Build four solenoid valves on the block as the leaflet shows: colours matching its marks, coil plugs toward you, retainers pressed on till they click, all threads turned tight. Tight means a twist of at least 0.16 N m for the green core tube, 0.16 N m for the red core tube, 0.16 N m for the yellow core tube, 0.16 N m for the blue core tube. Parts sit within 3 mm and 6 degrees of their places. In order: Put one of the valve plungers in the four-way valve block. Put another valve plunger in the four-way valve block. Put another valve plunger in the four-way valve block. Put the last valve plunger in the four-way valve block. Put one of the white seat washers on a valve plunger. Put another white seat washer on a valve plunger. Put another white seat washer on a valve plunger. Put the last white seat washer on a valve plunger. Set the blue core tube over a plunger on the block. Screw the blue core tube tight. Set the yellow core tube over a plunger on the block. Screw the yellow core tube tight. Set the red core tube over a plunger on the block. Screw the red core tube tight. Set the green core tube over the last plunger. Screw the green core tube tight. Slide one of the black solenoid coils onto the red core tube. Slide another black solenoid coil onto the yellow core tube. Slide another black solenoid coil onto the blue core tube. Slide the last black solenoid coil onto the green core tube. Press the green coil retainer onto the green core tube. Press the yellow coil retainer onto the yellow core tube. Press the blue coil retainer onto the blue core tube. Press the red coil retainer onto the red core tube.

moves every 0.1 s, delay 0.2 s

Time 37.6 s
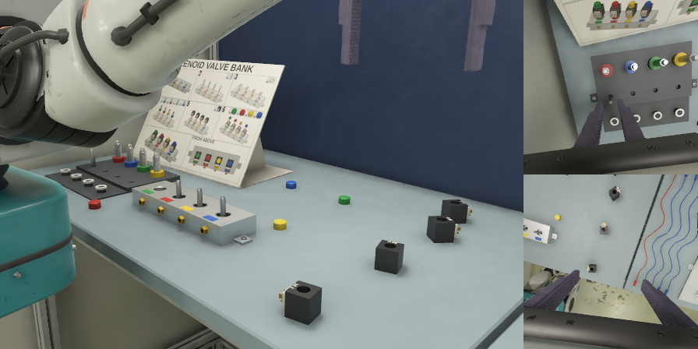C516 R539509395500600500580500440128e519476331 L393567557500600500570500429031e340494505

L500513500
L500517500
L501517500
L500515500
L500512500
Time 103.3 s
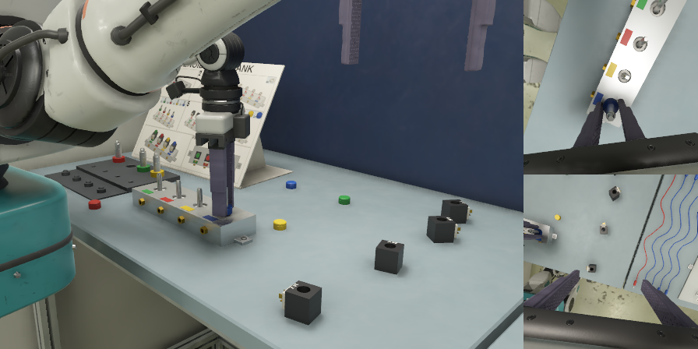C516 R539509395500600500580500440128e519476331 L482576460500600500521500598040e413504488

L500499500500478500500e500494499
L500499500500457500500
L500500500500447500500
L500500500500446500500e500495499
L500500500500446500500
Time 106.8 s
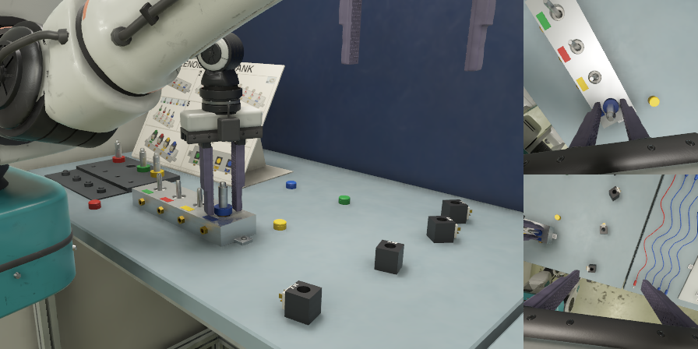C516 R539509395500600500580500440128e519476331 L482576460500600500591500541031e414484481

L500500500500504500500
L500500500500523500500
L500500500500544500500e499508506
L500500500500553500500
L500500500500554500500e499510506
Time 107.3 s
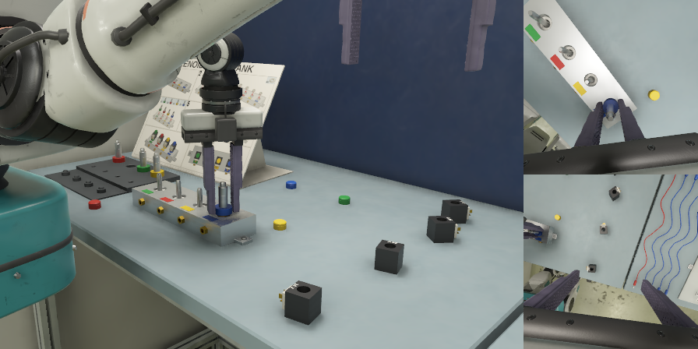C516 R539509395500600500580500440128e519476331 L482576460500600500600500508030e414486482

L500500500500554501500
L500500500500554501500e500509503
L500500500500555500500
L500500500500555500500e501508503
L500500500500554500500
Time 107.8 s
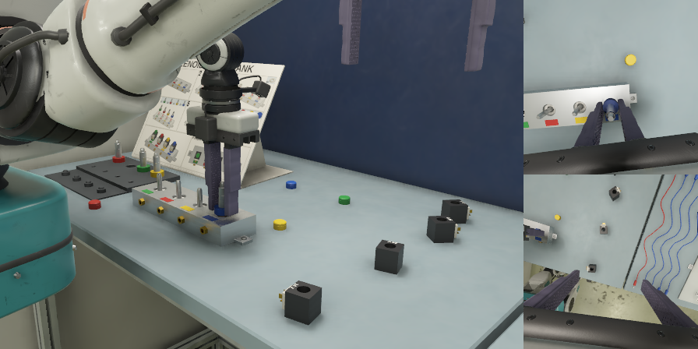C516 R539509395500600500580500440128e519476331 L482576460500600500558500419030e413492485

L500500500500554500500
L500500500500555500500e501508502
L500500500500555500500
L500500500500554500500e501505501
L500500500500554500500
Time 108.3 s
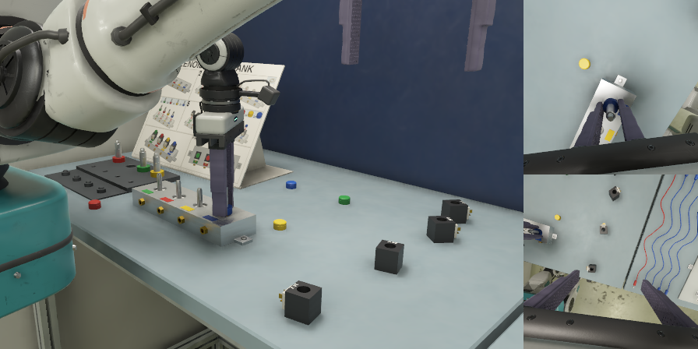C516 R539509395500600500580500440128e519476331 L482576460500600500461500408030e413496487

L500500500501555500500
L500500500500555500500e502505500
L500500500500554500500
L500500500500554500500
L500500500500555500500e500504501
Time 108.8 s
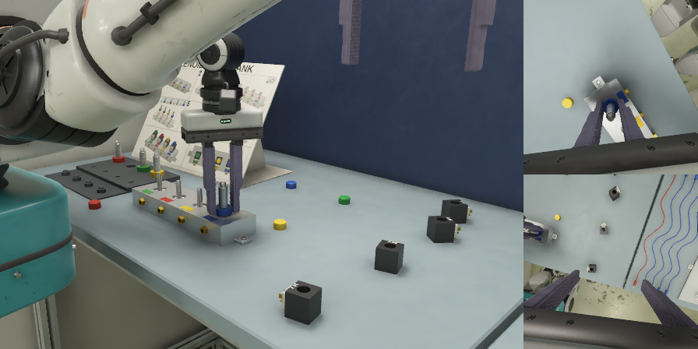C516 R539509395500600500580500440128e519476331 L482576460500600500401500486030e413499488

L500500500500555500500
L500500500500555500500
L500500500500554500500e499503501
L500500500500554500500
L500500500500555500500
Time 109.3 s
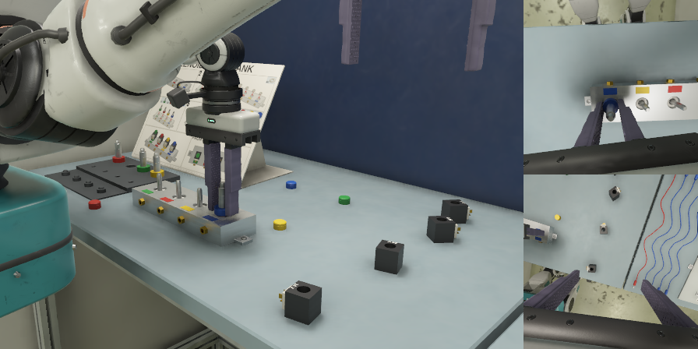C516 R539509395500600500580500440128e519476331 L482576460500600500437500577030e413502488

L500500500500555500500e501503500
L500500500500551500500
L500500500500532500500
hold
hold
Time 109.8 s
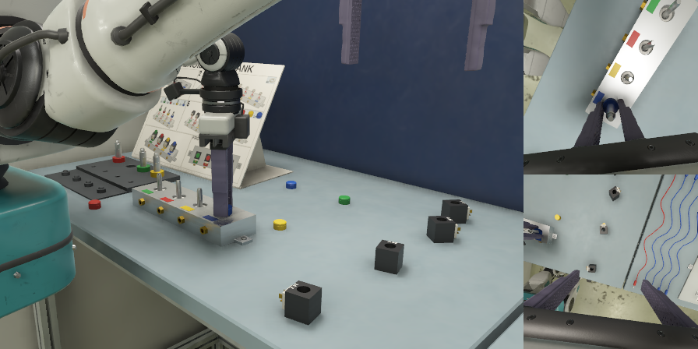C516 R539509395500600500580500440128e519476331 L482576460500600500520500598030e413504488

hold
L500500500500500500510
L500500500500500500509
hold
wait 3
L500500500500488500500
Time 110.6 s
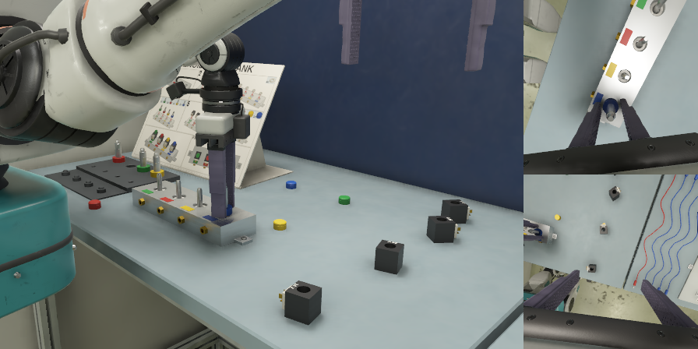C516 R539509395500600500580500440128e519476331 L482576460500600500522500598039e413504488

L500500500500466500500e501497499
L500500500500451500500
L500500500500446500500e500495499
L500500500500445500500
L500500500500445500500e500494499
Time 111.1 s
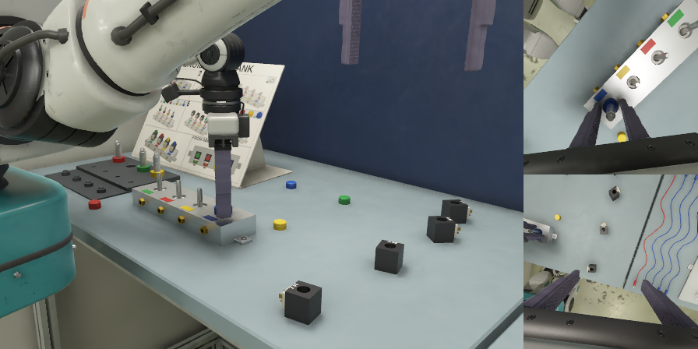C516 R539509395500600500580500440128e519476331 L482576460500600500469500595039e413503488

L500500499500445500500
L500500499500446500500
L500500500500446500500e500495499
L500500501500445500500
L500500500500445500500
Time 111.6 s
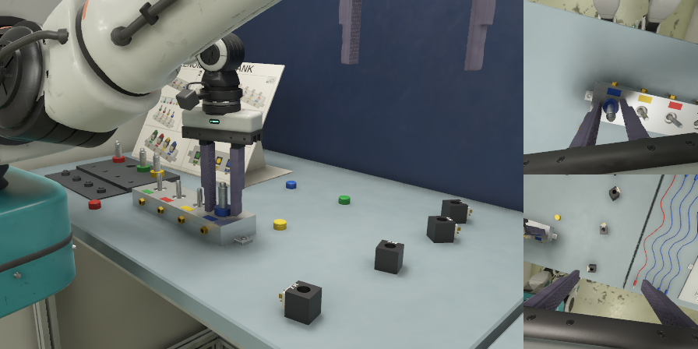C516 R539509395500600500580500440128e519476331 L482576459500600500402500522039e413500488

L500500500500446500500e501494498
L500500500500446500500
L500500500500445500500e501492497
L500500499500445500500
L500499500500446500500
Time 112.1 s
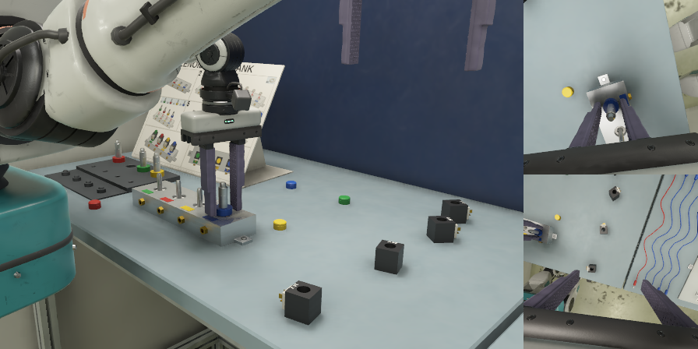C516 R539509395500600500580500440128e519476331 L482576460500600500431500428039e413497487

L500500500500446500500e501492497
L500500500500445500500
L500500500500445500500
L500500500500446500500e500492497
L500500500499446500500
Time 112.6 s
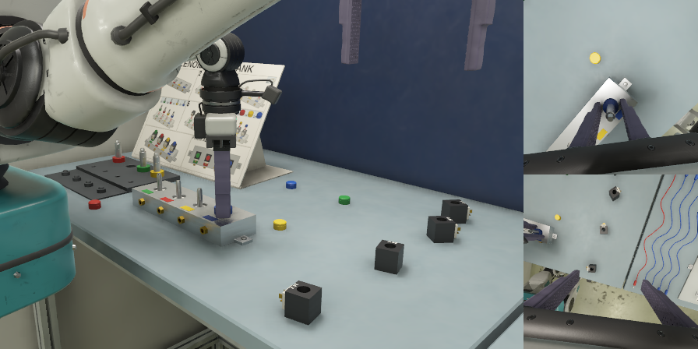C516 R539509395500600500580500440128e519476331 L482576460500600501527500404039e413494485

L500500500500445500500e499490496
L500500500500445500500
L500500500500446500500e500490495
L500500500500446499500
L500499500500445500500e500489494
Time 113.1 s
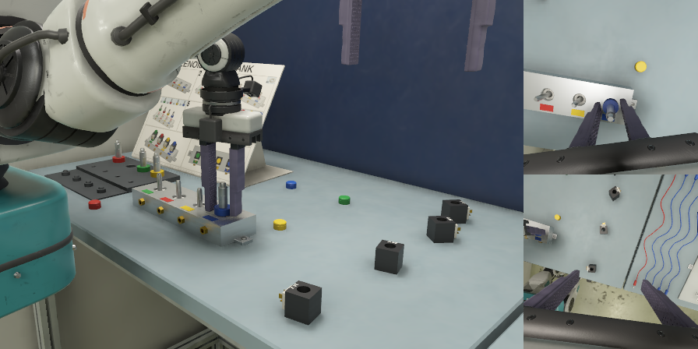C516 R539509395500600500580500440128e519476331 L482576460500600500596500473039e414489483

L500499500500445500500
L500500500500446500500e501489493
L500500500500458499500
L500500500500479500500
hold
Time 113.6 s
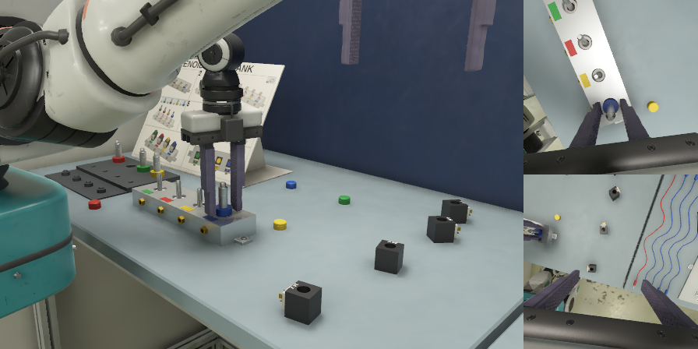C516 R539509395500600500580500440128e519476331 L482576460500600500574500567039e414483480

hold
L500500500500501499461
hold
L500500500500500500500
L500500500
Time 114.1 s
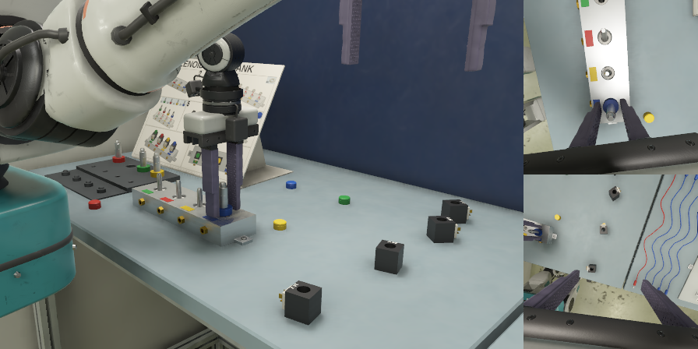C516 R539509395500600500580500440128e519476331 L482576460501600500567500574037e414483480

hold
hold
L500500500500512500500
L500500500500534500500
L500500500500550501500e498509506
L500500500500554501500
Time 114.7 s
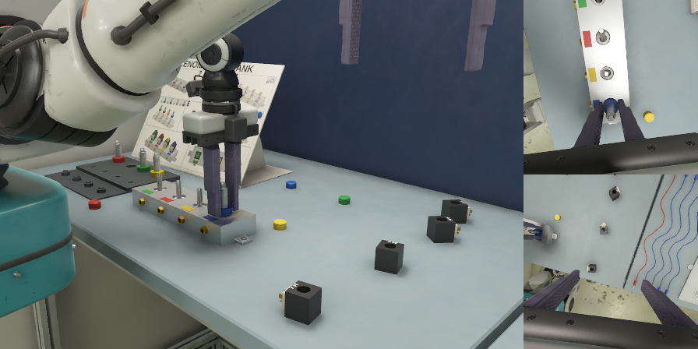C516 R539509395500600500580500440128e519476331 L482576460501600500577499564030e414485481

L500500500500554500500e500509505
L500500500500554500500
L500500500500555500500
L500500500500555500500e500509504
L500500500500555501500
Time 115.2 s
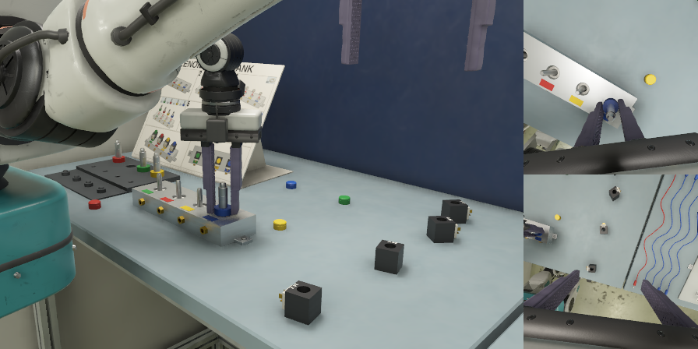C516 R539509395500600500580500440128e519476331 L482576460500600500595500469030e413490484

L500500500500554501500
L500500500500554500500e500507503
L500500500500555500500
L500500500500555500500
L500500500500554500500e500506502
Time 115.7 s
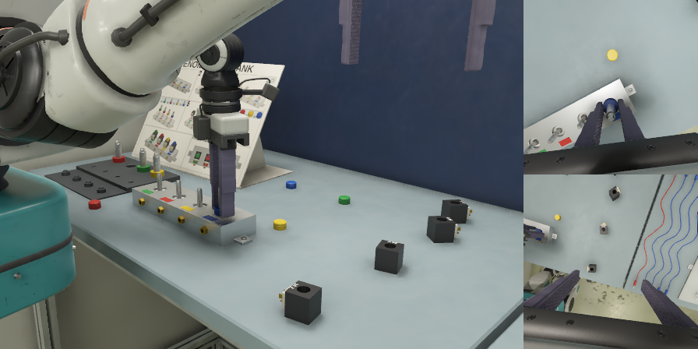C516 R539509395500600500580500440128e519476331 L482576460500600500522500402030e413495486

L500500500500554500500
L500500500500555500500
L500500500500555500500e501506501
L500500499500555500500
L500500499500554500500e501503500
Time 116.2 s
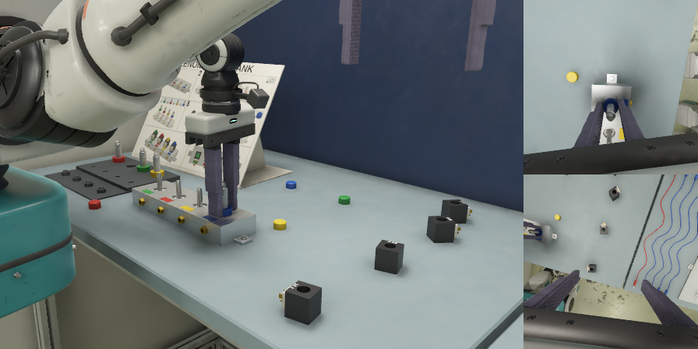C516 R539509395500600500580500440128e519476331 L482576460500600500428500431030e413499487

L500500499500554500500
L500500499500555500500
L500500499500555500500e500505501
L500500499500555500500
L500500499500554500500e499503501
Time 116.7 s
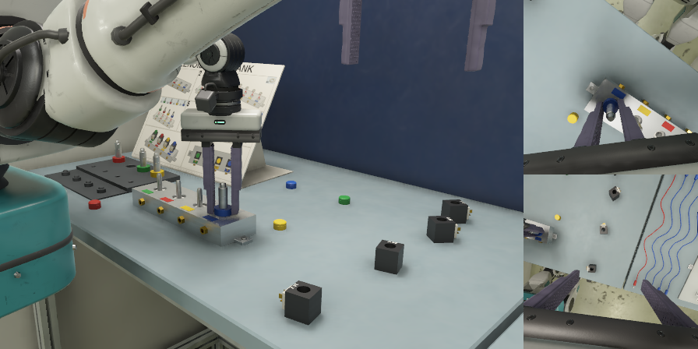C516 R539509395500600500580500440128e519476331 L482576460500600500403500526030e413501488

L500500499500554500500
L500500499500555500500
L500500500500544500500e501502500
L500500500500522500500
hold
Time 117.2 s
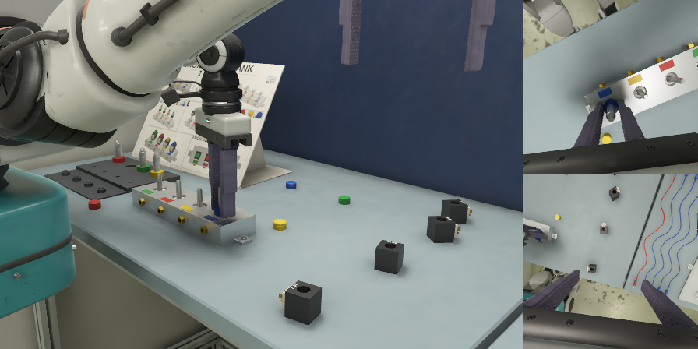C516 R539509395500600500580500440128e519476331 L482577460500600500469500595032e413503488

hold
hold
L500500500500510500500
L500500500499518500500
L500500500499514500500
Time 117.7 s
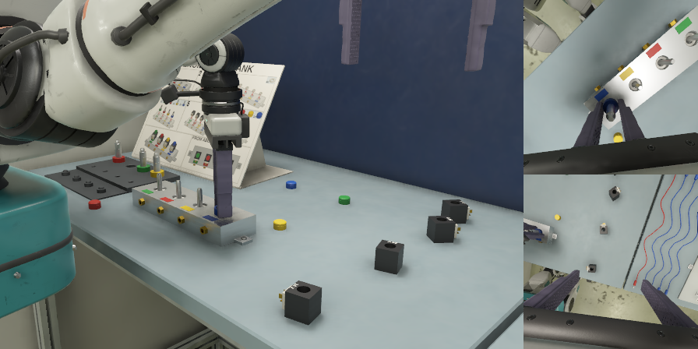C516 R539509395500600500580500440128e519476331 L482577460500600501484499599031e413503488

L500500500500505500500
hold
hold
L500500500500500500516
hold
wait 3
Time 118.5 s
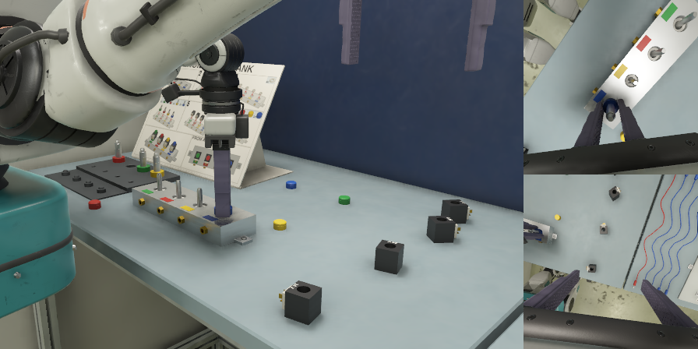C516 R539509395500600500580500440128e519476331 L482577460500600500496500600031e412504489

hold
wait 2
L500488500
L500474500
L500465500e499479497
L499465502500499500500
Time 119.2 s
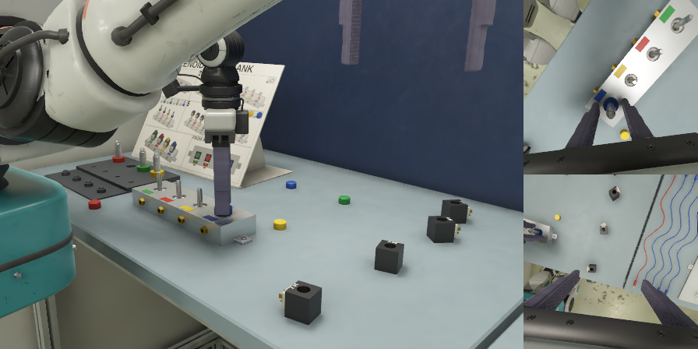C516 R539509395500600500580500440128e519476331 L482571460501600500496500600046e412502488

L494472511500491500500
L486482524500481501500
L480491536500474501500
L476497542500470500500
L475500545500469500500e467497521
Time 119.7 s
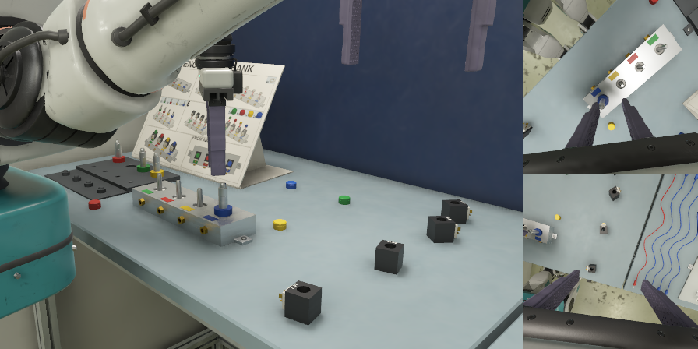C516 R539509395500600500580500440128e519476331 L477558469500600500472500596046e405494493

L474501545500469500500e468496518
L474502545500470501500e469500516
L474503546500470501500e470502514
L475503546500469500500e472502512
L475502545500469500500e474499509
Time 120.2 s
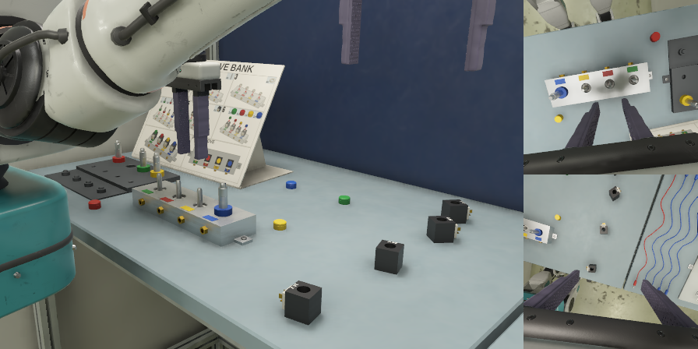C516 R539509395500600500580500440128e519476331 L462559494500600500424500564046e387494502

L474502545500470501500
L475503545501470501500
L475505546501469500500
L475505545500469500500
L474505545500470500500e483501503
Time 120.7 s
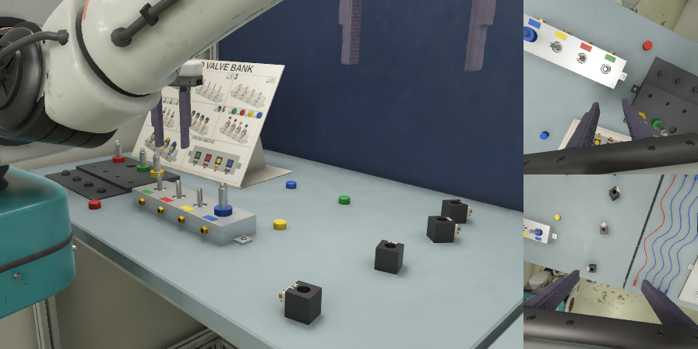C516 R539509395500600500580500440128e519476331 L448561518500600500401500511046e374496507

L476508543501471501500
L482510532501477500500
L490512519500484500500
L495508509501492500500
hold
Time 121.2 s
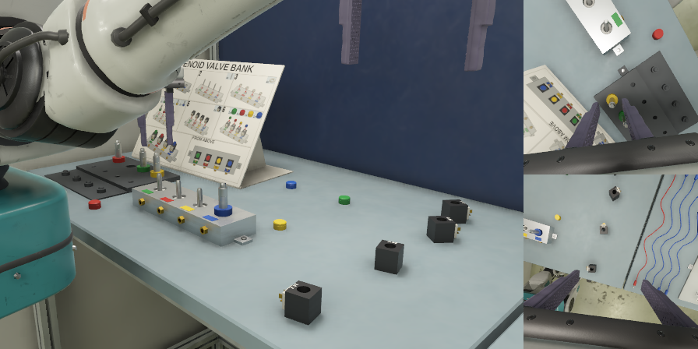C516 R539509395500600500580500440128e519476331 L437565537501600499407500464046e368498508

hold
L501499500500500500500
hold
hold
L500507499
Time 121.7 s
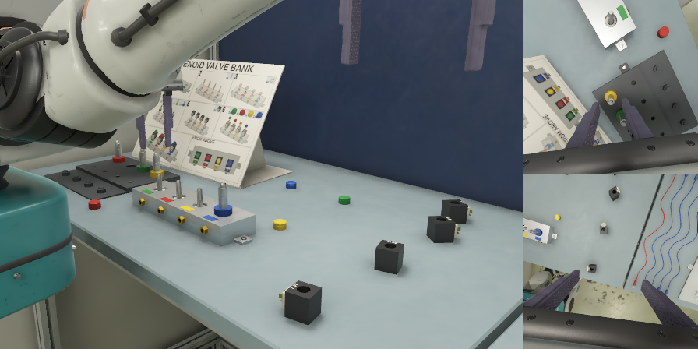C516 R539509395500600500580500440128e519476331 L437566538500600500407500462046e368498508

L500514499
L500520500
L500523500
L500524500
L500524500
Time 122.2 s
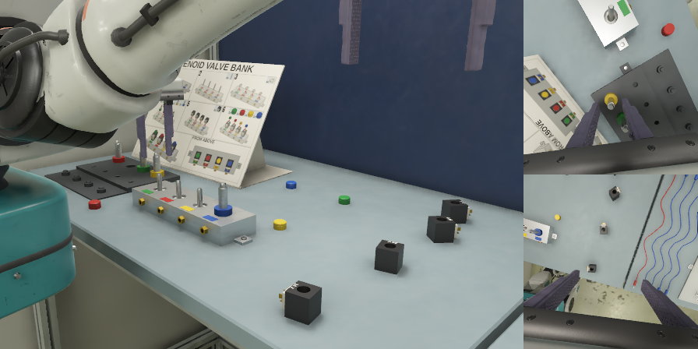C516 R539509395500600500580500440128e519476331 L437574538500600500407500463046e368502509

L500519500
L500513500
L500506500
hold
hold
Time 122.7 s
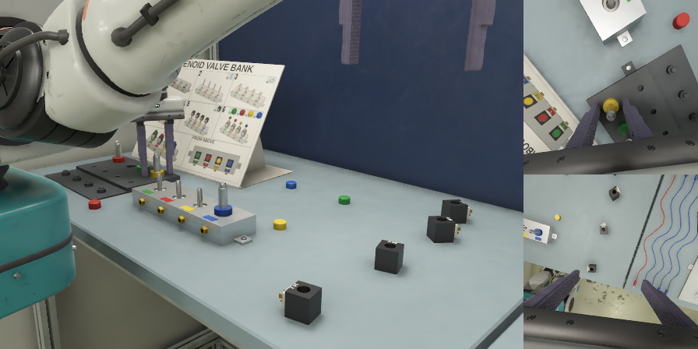C516 R539509395500600500580500440128e519476331 L437583538500600500407500462046e368506509

L500500500500500500460
L501500500500500500460e503497500
L501500500500500500460e503497500
Le501498500
L499500500500500500464
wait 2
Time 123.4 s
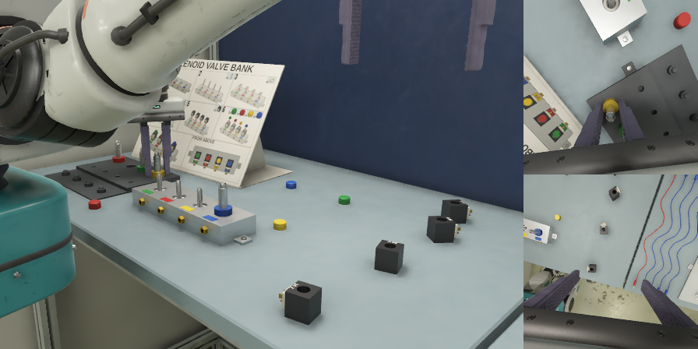C516 R539509395500600500580500440128e519476331 L437583538500600500407500463031e368505509

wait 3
L500488500
L501476499500498500500
L504469493500491500500
L507470484500483501500
L514476472500476500500
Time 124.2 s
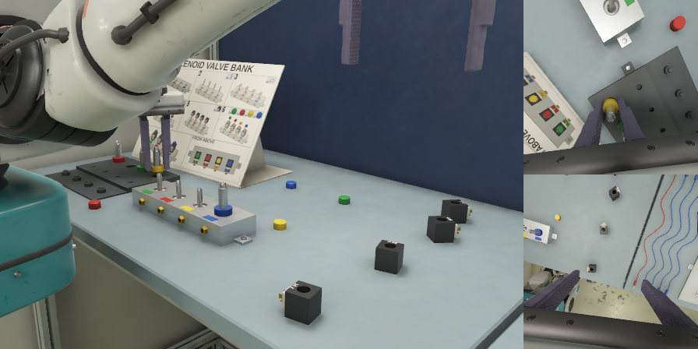C516 R539509395500600500580500440128e519476331 L437576537500600500409501460030e368502509

L520483461500473500500e510485496
L522488456499472500500e513485495
L522490454499471500500
L522492454499471500500
L523493454499471500500
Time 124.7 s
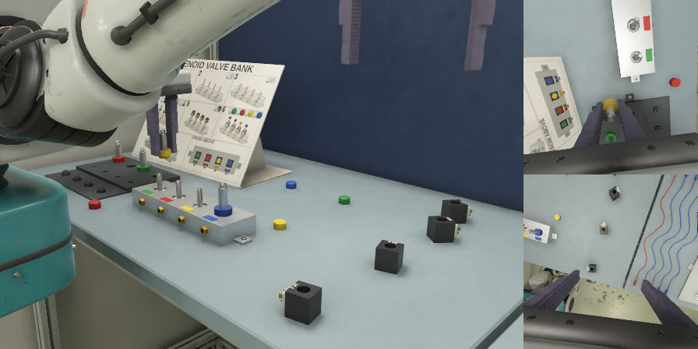C516 R539509395500600500580500440128e519476331 L447565519500600501437501423030e373495506

L523494455499471500500
L523494454500471500500e525488489
L523495454500471500500e526487487
L522496454500471500500e527488485
L522498454499471499500
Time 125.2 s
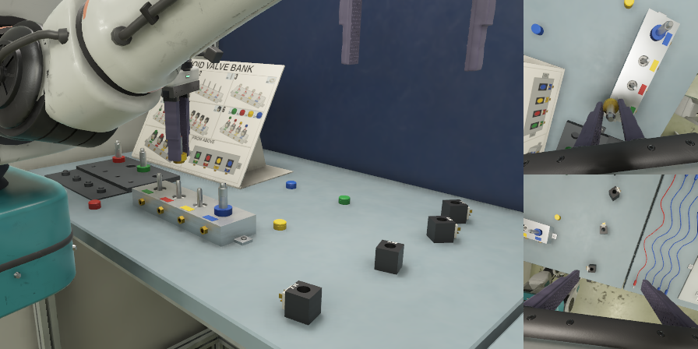C516 R539509395500600500580500440128e519476331 L459562494500600501486501401030e387489501

L522501456499472499500
L516505468500478500500
L510509481500484500500
L505507491499492499500
hold
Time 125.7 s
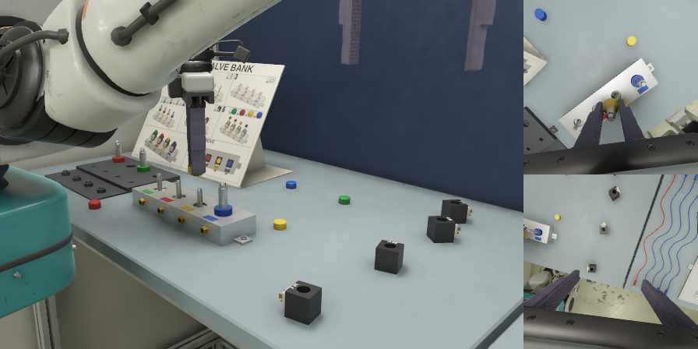C516 R539509395500600500580500440128e519476331 L470563473499600501533501406030e399487494

hold
L499500500500500500500
hold
L500501501
L500504501
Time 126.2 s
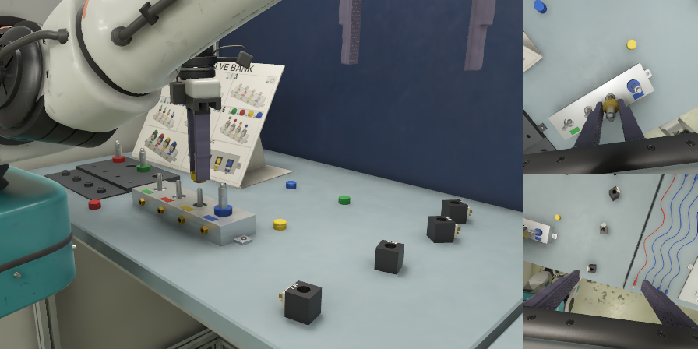C516 R539509395500600500580500440128e519476331 L471564471500600500537500407030e399487494

L500508500
L500512500
L500516500e502504500
L500518500
L500517500
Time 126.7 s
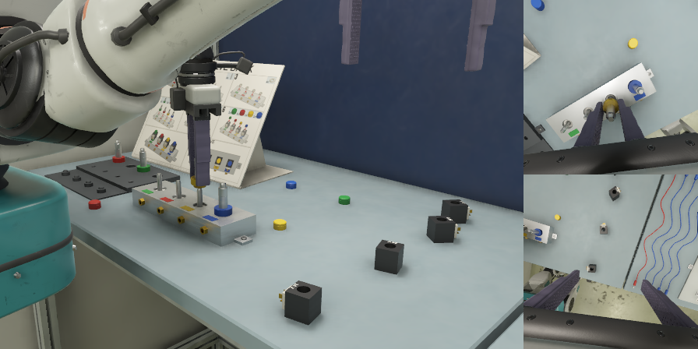C516 R539509395500600500580500440128e519476331 L471568472500600500537500407030e400489495

L500513500
L500509500
L500505500
hold
hold
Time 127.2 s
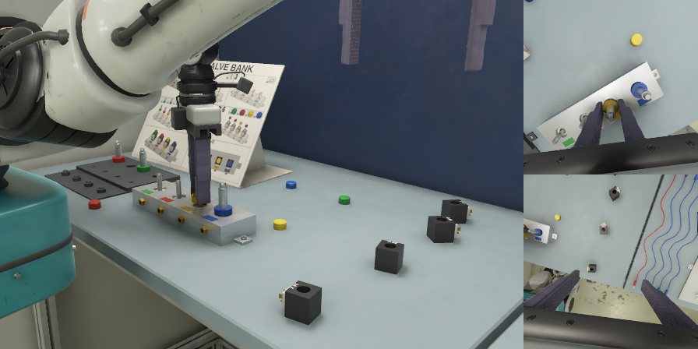C516 R539509395500600500580500440128e519476331 L471575472500600500537500407030e401492495

L500501500500522500500
L500501500500545500500e500506502
L500501500500554500500
L500501500500554500500
L500501500500554500500e499506502
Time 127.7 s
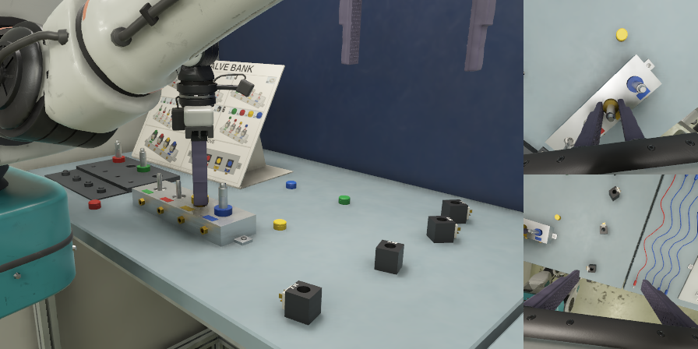C516 R539509395500600500580500440128e519476331 L471575471500600500496500400030e401495496

L500501501500554500500
L500501501500554500500
L500501501500554500500e500504501
L500501501500554500500
L500501501500554500500
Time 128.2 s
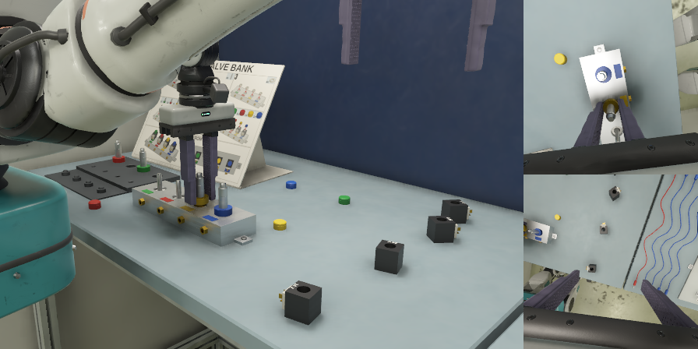C516 R539509395500600500580500440128e519476331 L471575471500600500413500451030e401498497

L500501501500554500500e500505501
L501501501500554500500
L501501501500554500500
L501501501500554500500e499503501
L501501501500554500500
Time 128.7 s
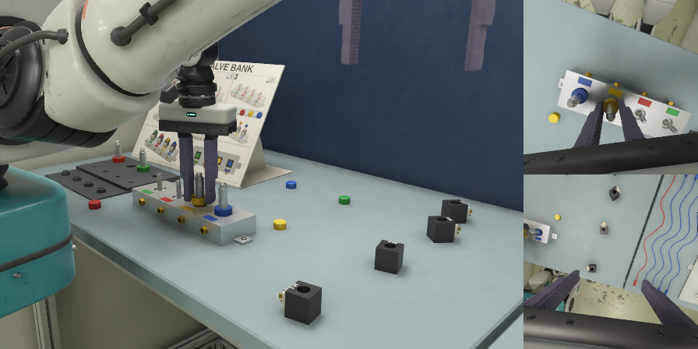C516 R539509395500600500580500440128e519476331 L470576471500600500413500549030e400501497

L501501501500554500500
L501501501500554499500e500505501
L501501501500551499500
L501501500500532500500
L501501500500511500500
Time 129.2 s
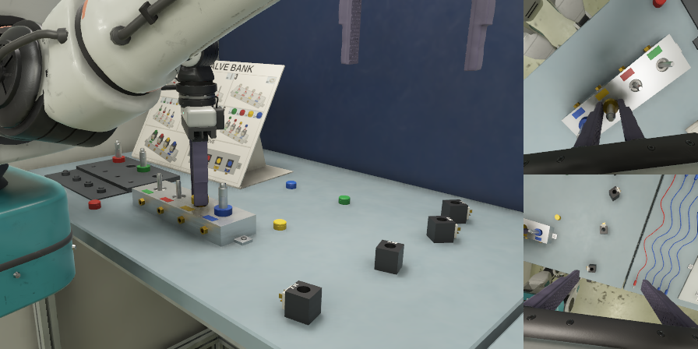C516 R539509395500600500580500440128e519476331 L470576471500600500495500600030e400503498

hold
hold
L501501500500500500510
L501501500500500500509
hold
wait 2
